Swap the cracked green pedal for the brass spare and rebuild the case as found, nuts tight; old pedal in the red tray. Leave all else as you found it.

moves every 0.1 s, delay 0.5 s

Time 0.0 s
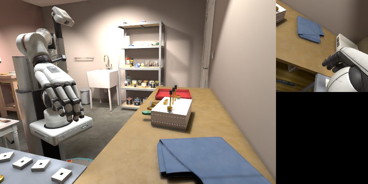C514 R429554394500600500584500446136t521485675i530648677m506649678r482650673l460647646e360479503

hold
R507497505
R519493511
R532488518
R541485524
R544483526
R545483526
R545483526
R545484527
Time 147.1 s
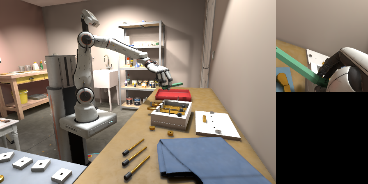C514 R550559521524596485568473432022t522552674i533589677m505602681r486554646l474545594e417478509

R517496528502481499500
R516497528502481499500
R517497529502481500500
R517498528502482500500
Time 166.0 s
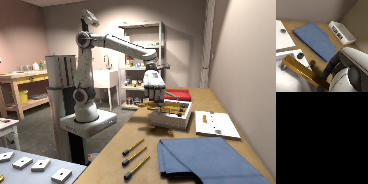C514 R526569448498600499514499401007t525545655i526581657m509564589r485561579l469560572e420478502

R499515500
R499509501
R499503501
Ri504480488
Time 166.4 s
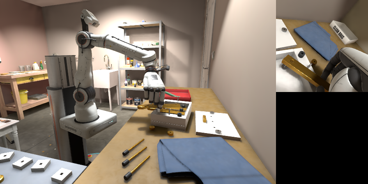C514 R526573448499600500515501401007t525545655i526581657m509564589r485561579l469560572e420478502

hold
hold
R499498500500500500500
hold
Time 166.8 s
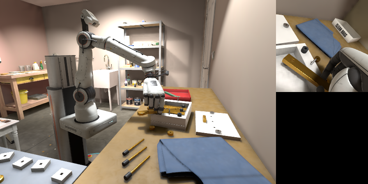C514 R526579448500600500515501401007t525545655i526581657m509564589r485561579l469560572e422478502

R499498499
hold
R499497500
hold
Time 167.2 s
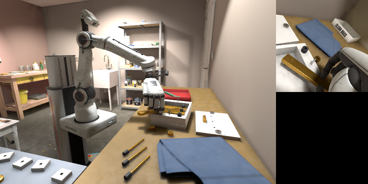C514 R526580448500600500515500401007t526545655i528581657m509564589r485561579l469560572e422479502

hold
hold
Rt502522489
R499500500t501511495i500490495r501500500l499500500
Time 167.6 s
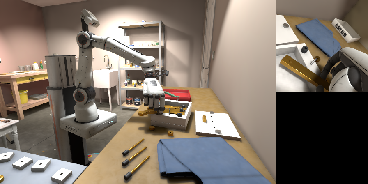C514 R526580448500600500515500401006t526545655i528581657m509564589r485561579l469560572e422479502

Rt500499500i500499500
Ri500501500
Rt501499500i501502500
Rt500499500i500503500
Rt500498499i500504500r499500500l501500500
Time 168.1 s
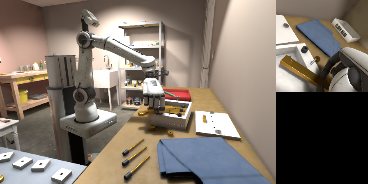C514 R526579448500600500515500401006t525545655i528581657m509564589r485561579l469560572e422479502

Rt499492499i498513500m500498507r499497504l502498503
Rt499489499i497518499m500497510r500497509l503496505
Rt499493500i496517499m500498511r500498506l501498505
Rt499500500i496511499m500500509r500499503l500499504
Ri496505499r500500503l500501505
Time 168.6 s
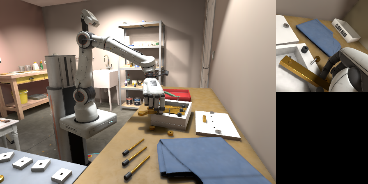C514 R526580448500600500515500401011t525542655i528583657m509564589r486561579l467560572e422478502

Rt500503500i498500500m500501504
Ri500494501r500500503l500501504
Ri501493501r500500503l500500502
Rr500500503
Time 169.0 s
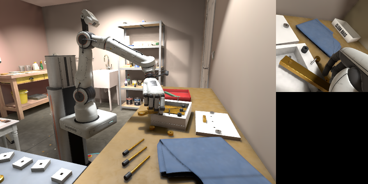C514 R526580448500600500515500401028t524532654i524602656m509561600r486558587l469556577e422479502

R499499500i501495500r500500503l501499501
Rr500499502l501499501
Ri501495499l501499501
Ri501495498l501499501
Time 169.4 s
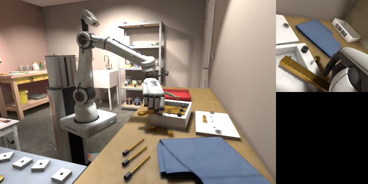C514 R526580448500600500515500401025t524536654i523602656m509562605r486558590l469557582e422479502

Ri501494498
hold
Ri501493498
R500495501
R500489501i501493498
R500482501500499500500
R500478500i500502500
R500478500i499504501
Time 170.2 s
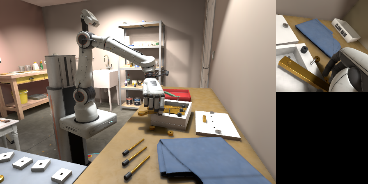C514 R526580448500600500515500401024t524536654i523600657m509562605r486557594l470555584e422479502

R499483500
R499489500
hold
hold
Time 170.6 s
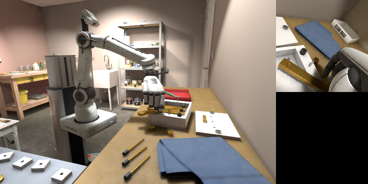C514 R526576448500600500516500401021t524536654i524593655m509562605r486557594l470555584e420478502

hold
hold
Ri500501501
Rt500496506i499507508m500500507r500500502
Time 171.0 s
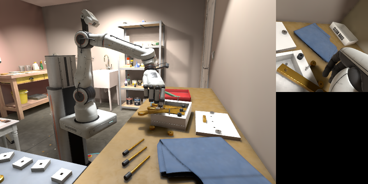C514 R526568448500600500516500401022t524536654i524597656m509562605r486557594l470555584e418478502

Rt500481518i499523519m498508534r499498520l501497508
Rt501463521i501540519m497541562r497515556l500503540
Rt501459514i505536511m498574560r496565575l495538566
Rt498468503i502517502m503577537r497594554l490579555
Ri503505500m499547509r500568522l491581521
Rt497494498i503505499m499520500r501530500l496549496
Rr500510498l500518493
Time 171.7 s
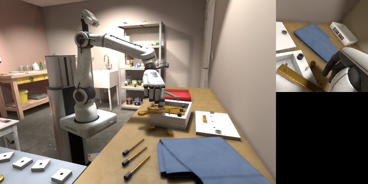C514 R526568448500600500516500401034t524530663i523607667m507562617r486555599l470554586e418478502

Rl499510495
Rt499513501m500488500r499495500l499489505
Rt498524503i501490503m499484501r498484503l495492504
Rt498536504i502485504m499485501r496484503l496486506
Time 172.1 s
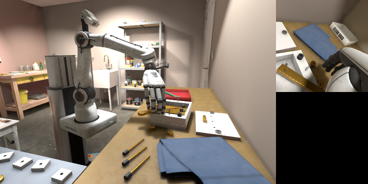C514 R526568448500600500516500401136t523486676i527644678m508642678r482640675l462624655e418478502

Rt500534502i502484504m500485500r494484502l497486505
Rt502528499i500484503m500485499r497484501l498486504
Rt502518498i499484502m500486500r499484500l498486503
Rt501509498i499484501m500488500r501485499l499486503
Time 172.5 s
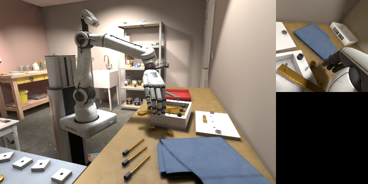C514 R526568448500600500516500401136t521487675i530648677m506646678r482647673l461641649e418478502

Ri500489500m501489500r502485499l499486502
Ri500491500r502485498l500486501
Ri500492500r502485497l502486500
Ri499493499m500498500r502486497l504487500
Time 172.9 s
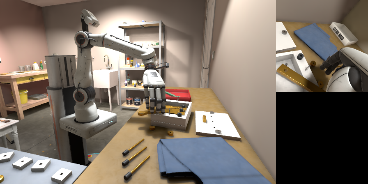C514 R526568448500600500516500401077t520529679i532630682m505624678r476625677l456620657e418478502

Rr502486496l505488499
Ri500497499r502486495l505488498
R497499499i500496499r502486495l505488498
R488498499498501499500i500495499r502487494l505488497
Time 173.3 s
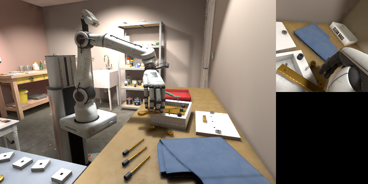C514 R526568448500600500516500401052t521538677i531613683m506610678r479605675l455602660e418478502

R478498498495503498500i500496499r502487494l505488496
R471497498493503497500i500496499r502488493l505488496
R470497498494503497500i500497499r502488493l505489495
R474498499495503498500i500497498r501488492l505489495
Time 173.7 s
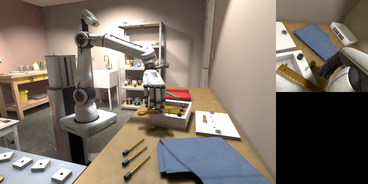C514 R526568448500600500516500401047t521538677i530605682m506608678r481586670l460585659e418478502

R482499499496502499500i500497498r501489492
R492499499r501493493l503495496
Ri500499500r502495494l503498498
Rr500497495l502498498
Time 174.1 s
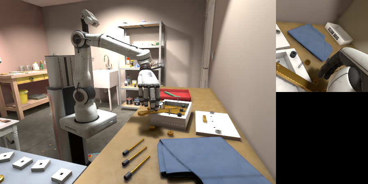C514 R518568447503600494513494401045t521538677i530600680m506608678r484569663l466570655e410477504

Rr500498496l503497497
R499500500
Rl503498497
R499504500500499500500l503498497
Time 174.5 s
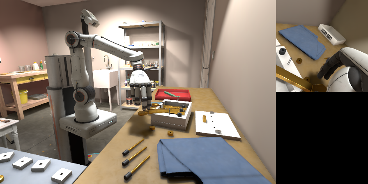C514 R511567446505599488510488401043t521538677i530596678m506608678r485556653l470558649e402478506

R499511500500497500500l503498497
R499516500500496500500l503498497
R499515500l503498496
R499514500l504498496
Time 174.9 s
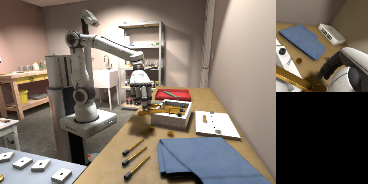C514 R511567446505599488510488401042t521538677i530596678m506608678r486552648l471554646e403477506

R499513500l504497496
R499509500l504497496
Rl504497496
Rl503498496
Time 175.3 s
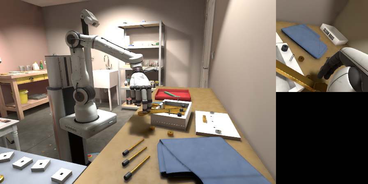C514 R511571446505599488513488402042t521538677i530596678m506608678r486552647l471552643e403477506

Rl503499497
Rl502499497
Rl502499497
Rl501499497
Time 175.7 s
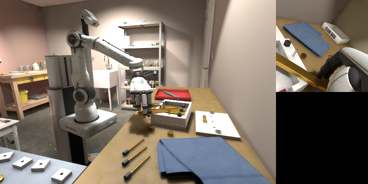C514 R511577446505599488514488402042t521538677i530596678m506608678r486553647l472549638e405477506

R500500499l501499497
Rl500499497
Rl500499497
Rl500499497
Rl501499496
Rt500512500i500493500m500490500
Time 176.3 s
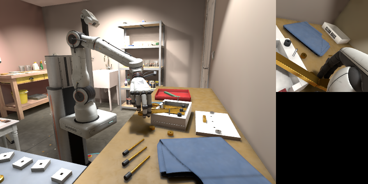C514 R511577446505599488514488402042t521538677i530596678m506608678r485553647l476545631e405477506

Rt502524495i501485496l501499496
Rt503527493i501485496l500499496
Rt504532489i500486495m500490499
Rt503532488i499486495m499488498l500500496
Rt502532488l500500496
Rt502531487l500500496
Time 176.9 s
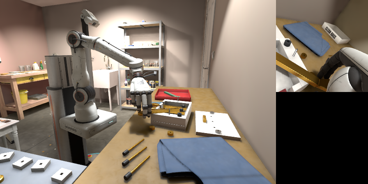C514 R511577446505599488514488402039t521540677i530594678m506606678r485553647l477543625e405477506

Rl500499496
Rt501531488l500500496
hold
hold
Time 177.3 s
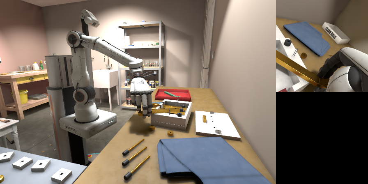C514 R511577446505599488514488402024t522550676i532587677m506603680r485553647l477542620e405477506

R499496500500500497500
R499493500501501496500
R499489499501501497500
R500488499500500498500t504530489l500500496
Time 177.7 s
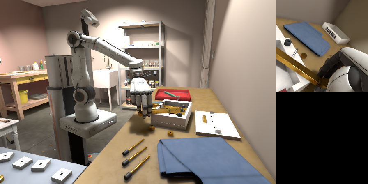C514 R511577446505599488514488402024t522551675i532588677m505603680r485553647l477542614e405477506

R500491500r500501502
Rt503529488r500502504l500500496
R499496500t501529488i498483494r500504505l500500496
Rt500529488r500505506l500500496
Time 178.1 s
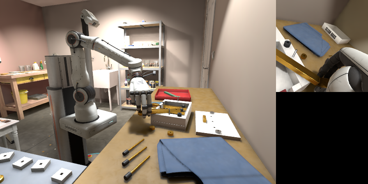C514 R511576446508599489513488402024t522551675i532589677m505603680r486552647l477542613e403477506

R499497500500500498500t499529488r499506506l500500496
R499499502
R498501504500500498500
R498502505
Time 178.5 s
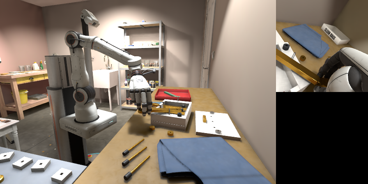C514 R511574446508599489513488402023t523552676i532590678m504603680r486551646l477542609e402478506

R498503505
R498503505
R497502505
R498500503
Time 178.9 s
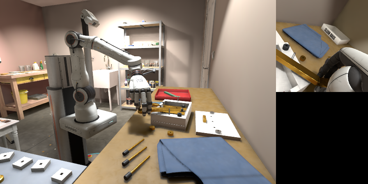C514 R511574447509599489513488402024t522552676i532590678m504604680r487553649l477542604e402478506

hold
hold
Rt501498499i500507500m500503500r500499498l499501497
Rt502484500i500507499m500504500r500499497
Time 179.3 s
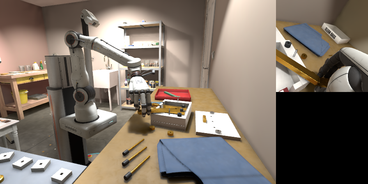C514 R510576449509599489513488402024t522552676i532590678m504604681r487553649l477542604e401478506

Rt504484500i500507499m500505500r500499496l500501497
Rt503482500i500505500m500503500r500499498l500501496
R499502500500500501500t499496501i499500501m501500499r499500501
Rt497502501i499498501m501498498l499501497
Rt497505501i499497501m501499498l499501497
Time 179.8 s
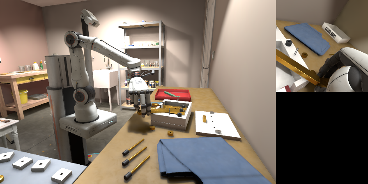C514 R510577450509599489513488402025t522552676i532591678m504605681r487553649l476542603e401478506

Rt498503500i499498500r500500501l499501497
Rt499501500l500501497
Rl500502497
Rl500502497
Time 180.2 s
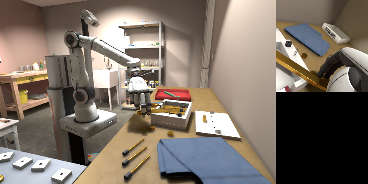C514 R510576450509599489513488402049t525533676i532598677m505609680r487552646l476544598e401478506

Rl499502497
R499498499l499501497
R500492499l499501497
R500484500500501500500
R500479500499503500500
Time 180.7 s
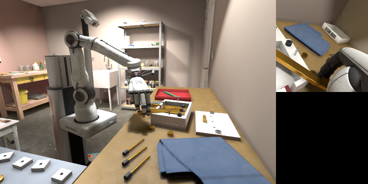C514 R510577450509599489513488402042t522538676i530595678m506608678r486552648l475546592e401478506

R501479499498504501500
R502484499497506501500
R502491499496508502500
R501499499496507502500
R501503499497504501500
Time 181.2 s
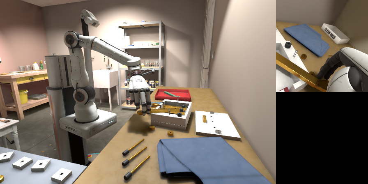C514 R510573449509599489513488402042t522538676i530595678m506608678r486552648l474548588e400478506

hold
R499501499500501500500
hold
hold
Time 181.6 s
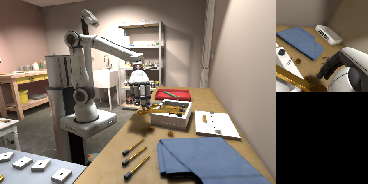C514 R510566449506598483504483401042t522538676i530595678m506608678r486552648l474548588e403477506

R498507501500498500500
R497514502500497500500
R498516502500498500500
R499514501500499500500
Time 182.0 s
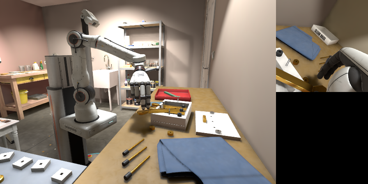C514 R511567448505598481500481402042t522538676i530595678m506608678r486552648l474548588e406477505

R499514500
R498512500
R498507500
R499502500m500500499
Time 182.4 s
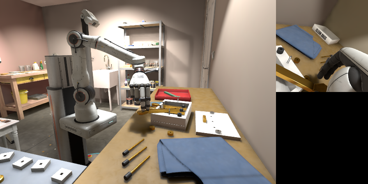C514 R510570449505598481502481402042t522538676i530595678m506608678r486552648l474548588e405477505

Rm500499499
hold
Rt500509500i500493500m500501499
Rt501522497i501485496m500501500
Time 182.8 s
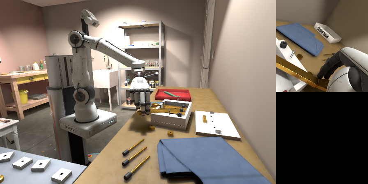C514 R510577449505598481503481402043t522538676i530595678m506608678r486552648l474548588e407477505

Rt502527494i501485496m500491501
Rt503529491i500486495m500492501
Rt503531488m500491500
Rt502531488i499486495m500489499
Ri499485495
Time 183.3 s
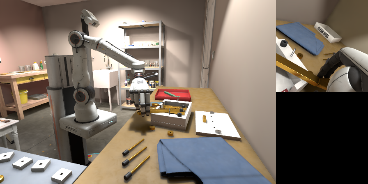C514 R510577449505598481503481402037t522542677i530592678m506609677r486552648l474548588e408477505

Rm500487498
hold
hold
R499496499501500498500
